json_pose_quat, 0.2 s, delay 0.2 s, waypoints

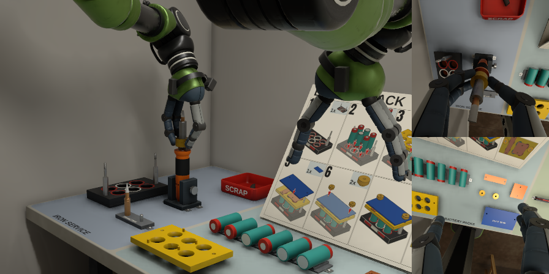R 518 22 1002, 4 2 -100, 44 -90 0, 126, tips 0 -75 146, 12 74 147, -12 74 147. L 546 491 946, 0 9 -100, 13 -99 -9, 19, tips 0 19 144, 12 -17 146, -12 -18 146. Base. Camera -47 -471 1178, 55 81 -20, 83 -56 1
{"right": {"position": [0.518, 0.022, 1.002], "rotation": [0.005, -0.974, -0.227, -0.023], "gripper": 0.126, "thumb": [0.000, -0.075, 0.146], "index": [0.012, 0.074, 0.147], "middle": [-0.012, 0.074, 0.147]}, "left": {"position": [0.546, 0.491, 0.946], "rotation": [0.046, -0.997, -0.064, -0.001], "gripper": 0.019, "thumb": [0.000, 0.019, 0.144], "index": [0.012, -0.017, 0.146], "middle": [-0.012, -0.018, 0.146]}, "base": [0.000, 0.000, 0.000]}

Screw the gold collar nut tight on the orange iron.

{"left": {"position": [0.544, 0.492, 0.947], "rotation": [0.037, -0.899, 0.436, -0.017], "gripper": 0.004, "thumb": [0.000, -0.009, 0.130], "index": [0.012, 0.007, 0.136], "middle": [-0.012, 0.005, 0.136]}}
